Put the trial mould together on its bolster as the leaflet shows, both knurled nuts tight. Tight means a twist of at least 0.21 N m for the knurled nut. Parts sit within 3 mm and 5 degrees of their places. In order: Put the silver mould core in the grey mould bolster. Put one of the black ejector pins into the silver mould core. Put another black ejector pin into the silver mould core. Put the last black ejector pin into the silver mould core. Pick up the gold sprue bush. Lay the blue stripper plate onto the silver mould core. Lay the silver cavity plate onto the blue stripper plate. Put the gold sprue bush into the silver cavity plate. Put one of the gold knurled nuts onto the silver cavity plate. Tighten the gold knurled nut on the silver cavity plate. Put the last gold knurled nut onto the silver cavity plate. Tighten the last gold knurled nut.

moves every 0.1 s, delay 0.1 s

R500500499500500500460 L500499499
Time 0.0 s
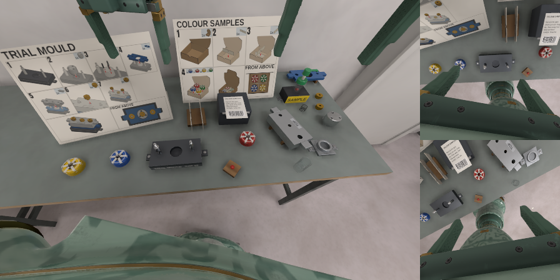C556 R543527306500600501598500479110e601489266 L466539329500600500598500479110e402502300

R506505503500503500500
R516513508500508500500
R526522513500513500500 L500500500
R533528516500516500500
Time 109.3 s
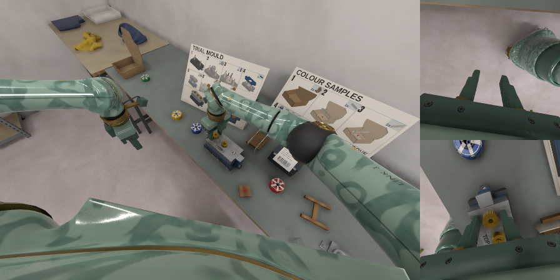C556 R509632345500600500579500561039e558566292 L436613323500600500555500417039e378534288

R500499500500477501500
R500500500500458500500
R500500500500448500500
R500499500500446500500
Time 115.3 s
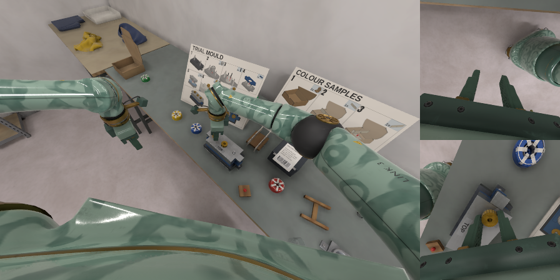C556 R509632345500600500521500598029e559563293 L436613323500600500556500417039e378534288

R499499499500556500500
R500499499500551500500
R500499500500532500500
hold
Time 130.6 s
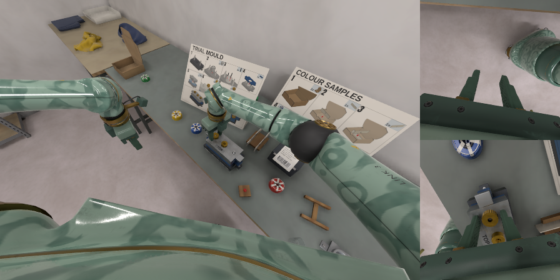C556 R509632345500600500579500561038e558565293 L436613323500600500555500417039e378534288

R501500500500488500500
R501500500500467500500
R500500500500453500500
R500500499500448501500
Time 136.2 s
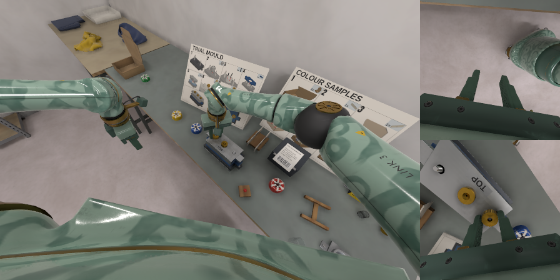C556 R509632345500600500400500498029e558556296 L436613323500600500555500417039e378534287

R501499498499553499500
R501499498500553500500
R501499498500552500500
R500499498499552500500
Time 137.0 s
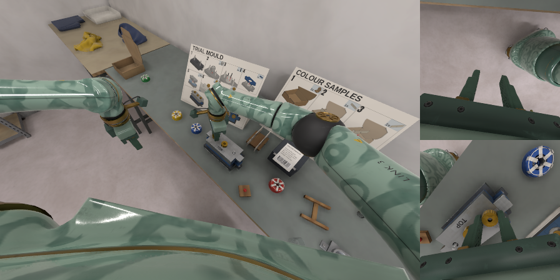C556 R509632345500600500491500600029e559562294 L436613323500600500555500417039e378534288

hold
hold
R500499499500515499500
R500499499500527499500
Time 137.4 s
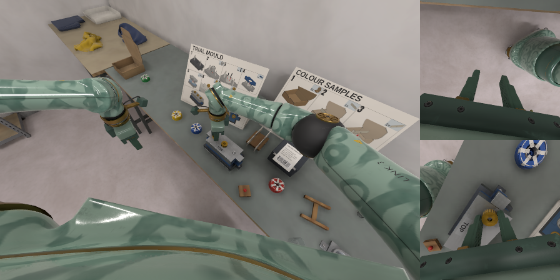C556 R509632345500600500504500600030e558562294 L436613323500600500555500417039e378534288

R500500499500520500500
hold
R500500499500502500500
hold
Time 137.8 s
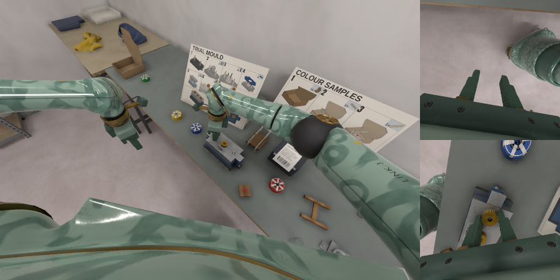C556 R509632345500600500522500598029e559563294 L436613323500600500555500417039e378534288

hold
R500500499500509500500
R500500499500517500500
R500500499499513500500
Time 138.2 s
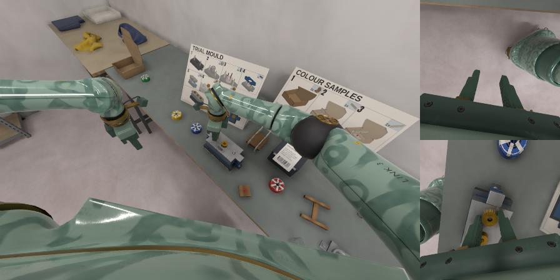C556 R509632345500600501534500594029e559563293 L436613323500600500555500417039e378534288

R500500499499506500500
hold
hold
R500499499500515500500
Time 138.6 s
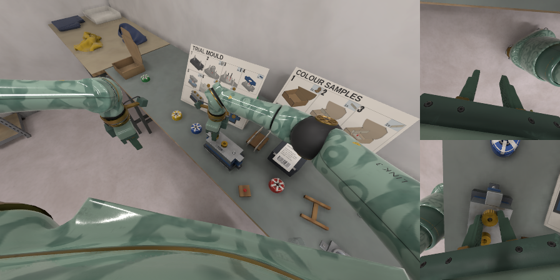C556 R509632345500600500538500593029e558563293 L436613323500600500555500417039e378534288

R500499499500528500500
R500499499500521500500
R500500499500508500500
hold
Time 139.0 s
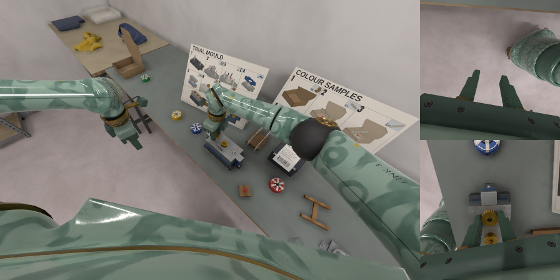C556 R509632345500600500560500580029e558564293 L436613323500600500555500417039e378534288

hold
R500500499500500500512
hold
hold
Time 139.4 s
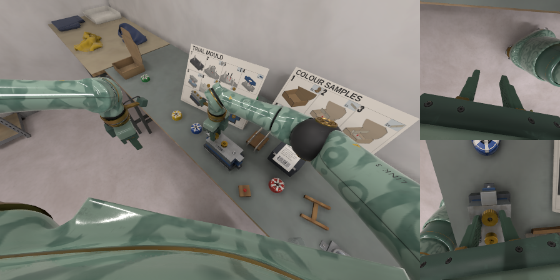C556 R509632345500600500561500580041e558564293 L436613323500600500556500417039e378534288

R500499500
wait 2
R504486498
R510475494
R524479485500501500500
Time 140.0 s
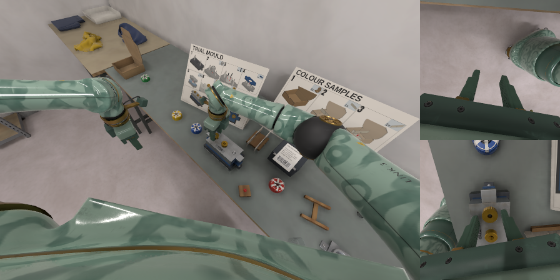C556 R511627344500600501561500580041e563562294 L436613323500600500555500417039e378534288

R538491475499502500504
R546497470499502500500
R547499469499502500500
R547499470499502500500e552506478
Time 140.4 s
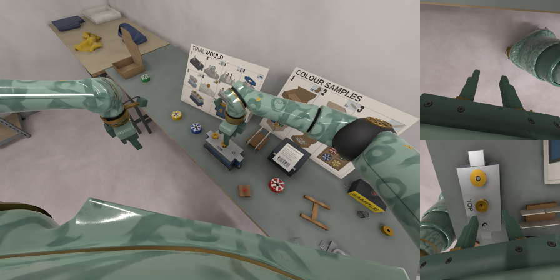C556 R528624332500600501563500578045e587562289 L436613323500600500555500417039e377534288

R546500469499502500500e549504475
R546500469499502500500
R546499469499502500500
R546499468499502500500
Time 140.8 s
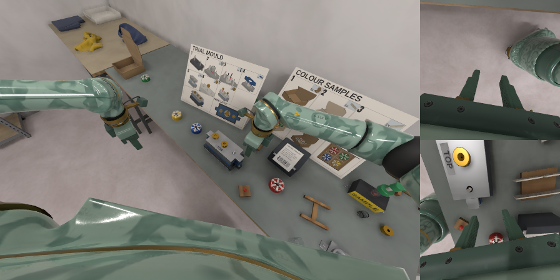C556 R548624320499600501565500576045e607563277 L436613323500600500555500417039e378535288

R546498468499502499500
R546498468499502499500
R546499468499502500500
R545500468499502500500
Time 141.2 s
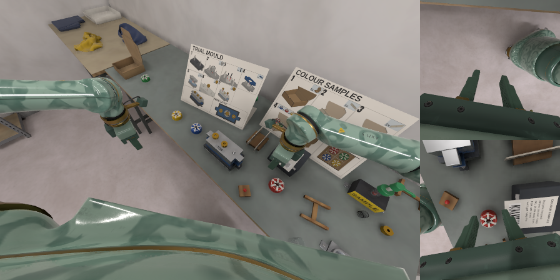C556 R567624306499600501567500574045e624560260 L436613323500600500555500417039e378535288

R545500468499502500500
R545500469500502500500
R545501469
R545502469499502499500
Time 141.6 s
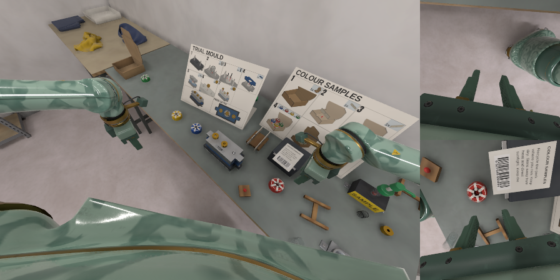C556 R587624293499600501569500572045e635555239 L436613323500600500555500417039e378535288

R544502469
R544502469500502500500
R544503469500502500500
R545503470
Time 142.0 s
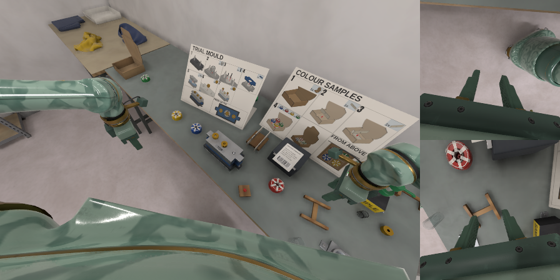C556 R606626279499600500571500570045e639545219 L436613323500600500555500417039e378534288

R545503471500502500500
R546504472
R547505474500502499500
R549506477500502499500
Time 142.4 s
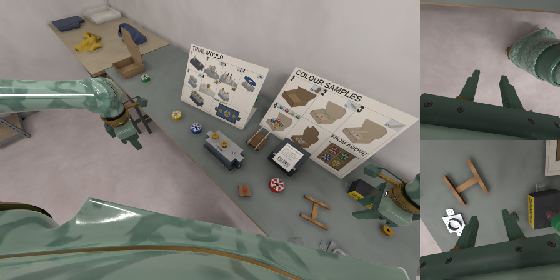C556 R626628267500600500573500569045e638535206 L436613323500600500556500417039e378534288

R550507479500502500500
R550508481500502500500e498497490
R549509483500502499500
R543512486500502499500
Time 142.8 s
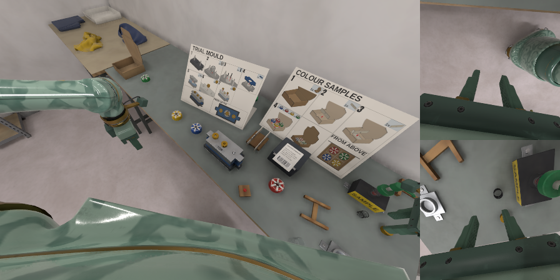C556 R648631259500600500575500567045e637533201 L436613323500600500555500417039e378534288

R534517488
R520521493
R508521497
R501513499
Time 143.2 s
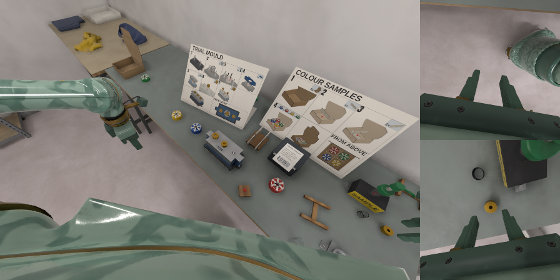C556 R658640255500600500575500566045e638536205 L436613323500600500555500417039e377534288

hold
R500500500
hold
R500501500
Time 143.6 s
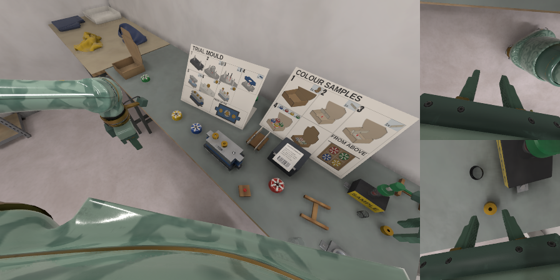C556 R658641255500600500575500566045e638537205 L436613323500600500556500417039e378534288

R500509501
R500517502
R499519502
R500517501
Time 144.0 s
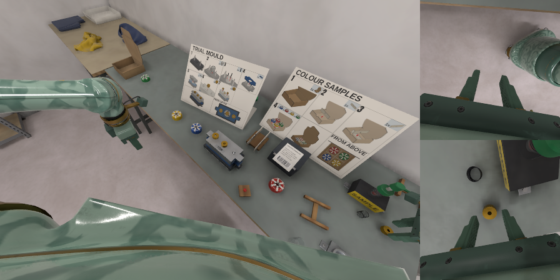C556 R657647256500600500575500566045e639540209 L436613323500600500555500417039e377534288

R500513500
R499508499
R500504499
hold
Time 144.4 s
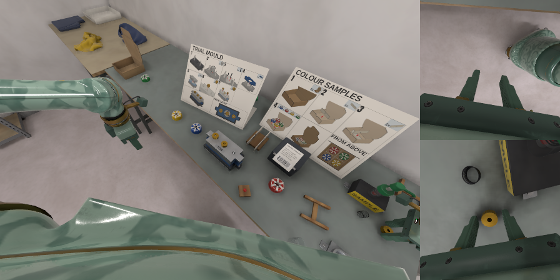C556 R657651256500600500575500566045e639542211 L436613323500600500555500417039e378534288

hold
R499499500500500500460
R499499500500500500460
R500499500500500500463
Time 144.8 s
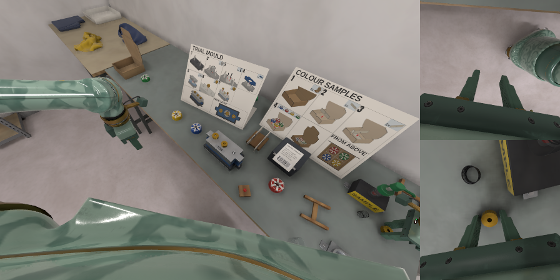C556 R657651256500600500575500566029e639542211 L436613323500600500556500417039e378534288

hold
hold
hold
R500485500
R499470500
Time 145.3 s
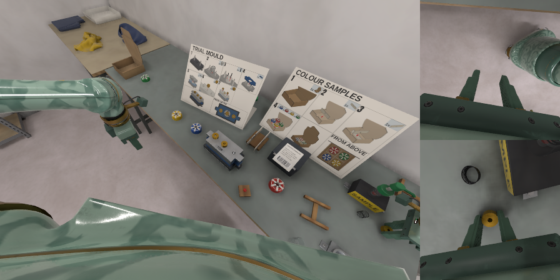C556 R657649256500600500575500566029e639541209 L436613323500600500555500417039e377534288

R497457501
R494453504500498500500
R486463508500484501500
R477477512500469501500
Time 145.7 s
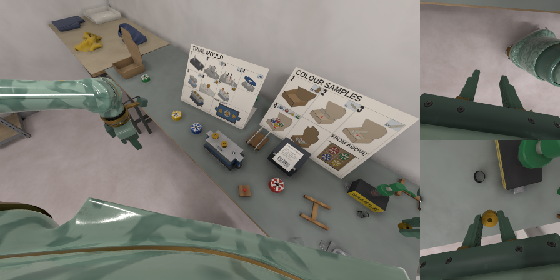C556 R654631258500600500569499573029e637533202 L436613323500600500555500417039e378534288

R470488515499461501500
R466495518500458500500
R465498519500457500500
R465497518500457501500
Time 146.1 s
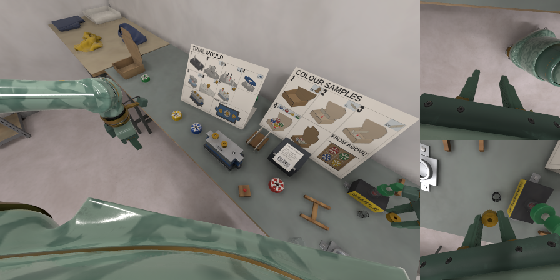C556 R641628265501600500514500599029e638533204 L436613323500600500555500417039e378534288

R464497518500457501500
R464498519500458501500
R464498519500458501500
R464497518500457501500
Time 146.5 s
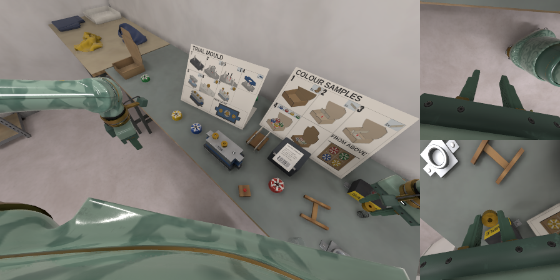C556 R625627273500600500452500587029e639539210 L436613323500600500555500417039e378534288

R464497518501457500500
R465497519501457500500e500515523
R465497519500457501500e499514527
R464497518500457501500e498512529
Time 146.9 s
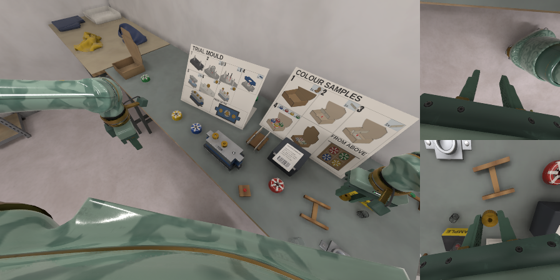C556 R610626282500600500408500540029e639545220 L436613323500600500556500417039e378534288

R464498518500457501500e496515530
R465498518500457501500e495514531
R465498518500458501500
R464497518501458500500
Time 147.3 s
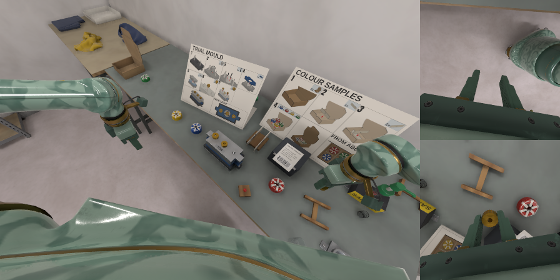C556 R594625290500600500403500476029e637551234 L436613323500600500555500417039e377534288

R464497518501457500500
R465497518500457501500
R465497518500457501500
R464497518500457501500
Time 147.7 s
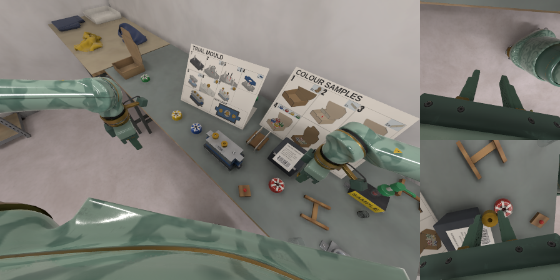C556 R579624298500600500437500422029e632554250 L436613323500600500555500417039e378534288

R464497519501457500500
R465497519501457501500
R465497518500457501500
R465497518500457501500
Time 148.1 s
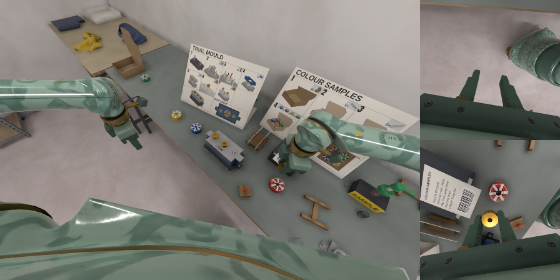C556 R563623306500600500497500400029e622553266 L436613323500600500555500417039e378534288

R464497518501457500500
R464497518501457500500
R465497518500457501500
R465497518500457501500
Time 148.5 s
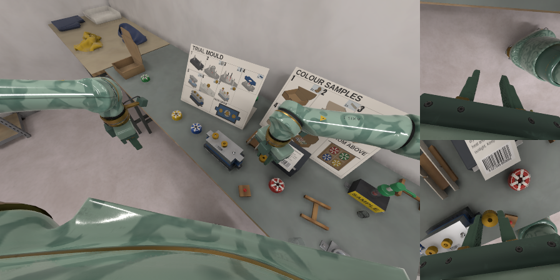C556 R548622314500600500558500419029e610550280 L436613323500600500555500417039e378534288

R465497519501457501500
R465497518501458501500
R467497517500460500500
R471499515500463500500
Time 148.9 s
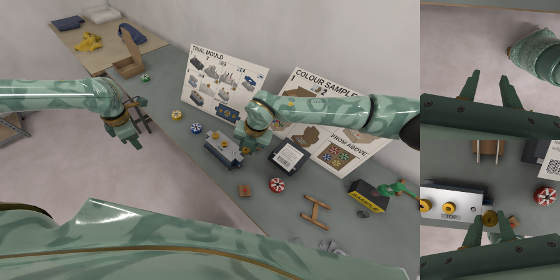C556 R533621322500600500595500469029e595546290 L436613323500600500555500417039e378534288

R480506510500475501500
R490511505501489501500
R497508501501496500500
hold
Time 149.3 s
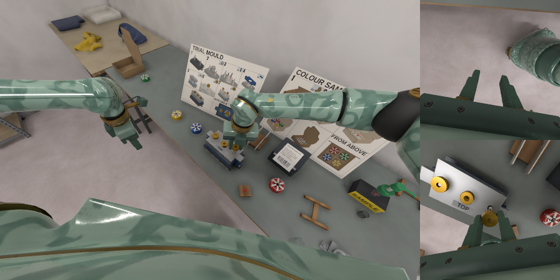C556 R527624325500600500600500493029e588547293 L436613323500600500555500417039e377534287

R500500499
hold
hold
hold
R501505500
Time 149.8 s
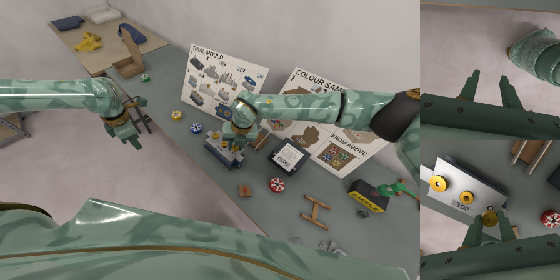C556 R527624325500600500600500493029e588547293 L436613323500600500555500417039e378534288

R501510501
R501510501
R501507500
R500506499
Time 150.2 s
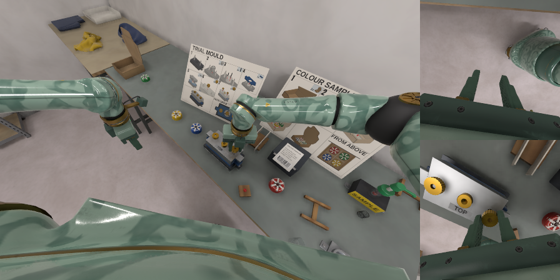C556 R528628325500600500600500493029e588549293 L436613323500600500555500417039e378534287

R500505499
R500506500
R500507500
hold
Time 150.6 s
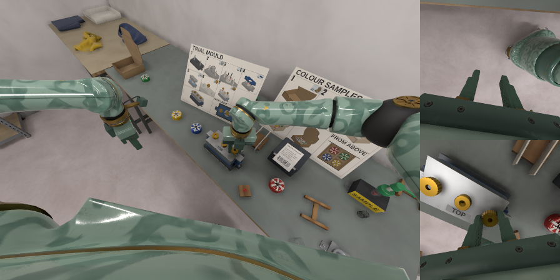C556 R528631325500600500600500493029e587551293 L436613323500600500556500417039e378534288

hold
hold
R500502500500522500500
R500502500500545500500
R500502500500554500500e503516495
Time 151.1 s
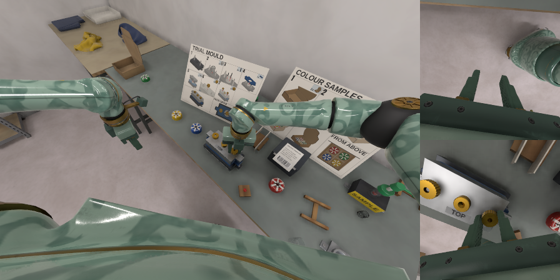C556 R528631326500600500596500471029e588553292 L436613323500600500555500417039e378534288

R500502500500554500500
R500502500500554500500
R500502500500555500500
R500502500500555500500
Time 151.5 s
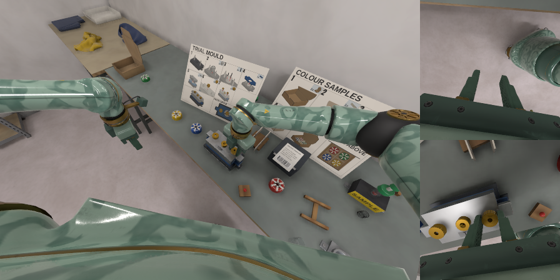C556 R528631326500600500546500411029e589558290 L436613323500600500555500417039e378534288

R500501500500554500500e500517493
R500501500499554500500
R500501500499555500500
R500501500500555500500
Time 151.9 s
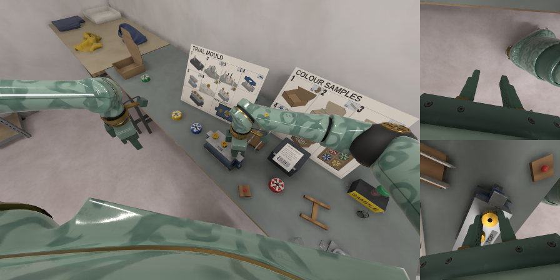C556 R528632326500600500467500406029e589565288 L436613323500600500556500417039e378535288

R500501500500555500500
R500501500500555500500e499505499
R500501500500554499500e499499501
R500501500500554499500e499499501
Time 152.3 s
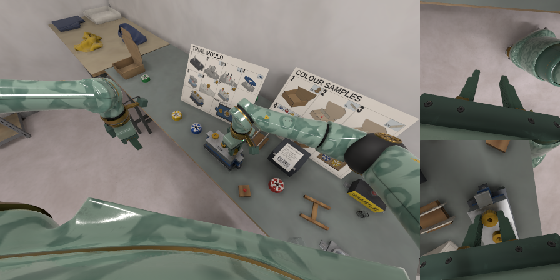C556 R528632326500600501409500459028e589567287 L436613323500600500555500417039e378534288

R500501500500554500500e500499501
R500501500500554500500
R500501500500554499500e499502499
R500501500500554499500e499498501
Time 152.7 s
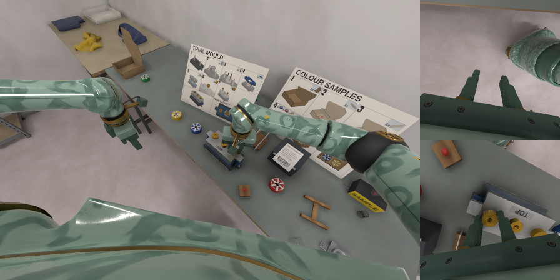C556 R528631326500600501407500538028e589568286 L436613323500600500555500417039e378534288

R500501500499554500500e499498501
R500501500499554500500e499500500
R500501500499554499500e499500500
R500501500499554499500e499501500
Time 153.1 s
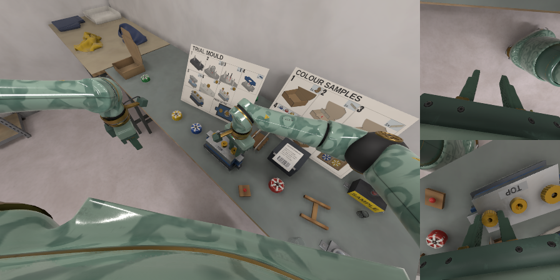C556 R528632326500600500464499593029e589568287 L436613323500600500556500417039e378535288

R500501500500554499500e499504499
R500501500500554500500
R500501500500550500500
R500501500500532500500
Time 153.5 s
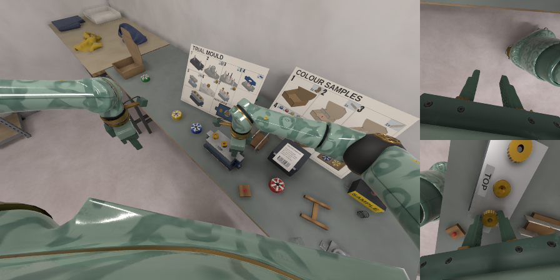C556 R528632325500600500542500591028e588571285 L436613323500600500555500417039e378534288

hold
hold
hold
R500501500500500500510
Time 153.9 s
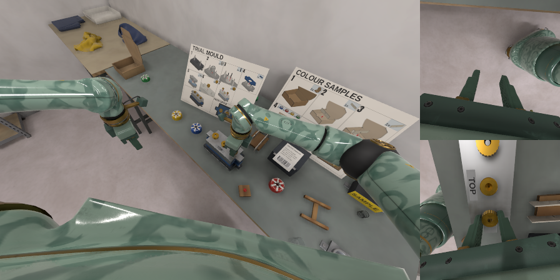C556 R528632326500600500558500581028e588572285 L436613323500600500556500417039e378534288

hold
hold
hold
R500499500500487500500
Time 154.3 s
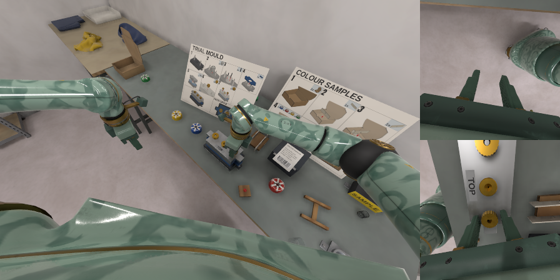C556 R528632325500600500558500581038e588572284 L436613323500600500555500417039e378534288

R500499500500466500500
R500499500500451500500
R500499499500447500500
R500499499500446500500
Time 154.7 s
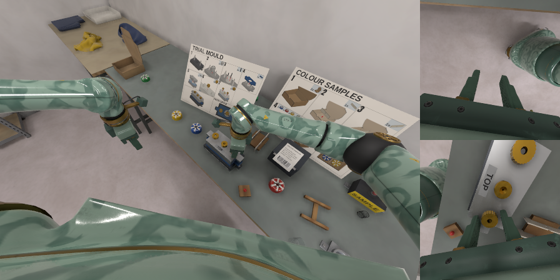C556 R528632326501600500499500600038e588567287 L436613323500600500555500417039e378534288

R500500500500446501500
R500500500499446501500
R501499500500446500500
R500499499500446500500
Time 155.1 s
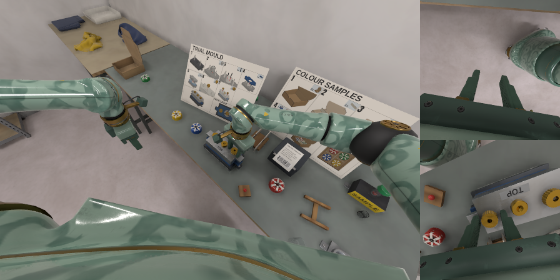C556 R528632326500600500426500567038e589560289 L436613323500600500555500417039e378534288

R500499499500446501500
R500499500500446501500
R500500500500446500500
R500500499500446500500
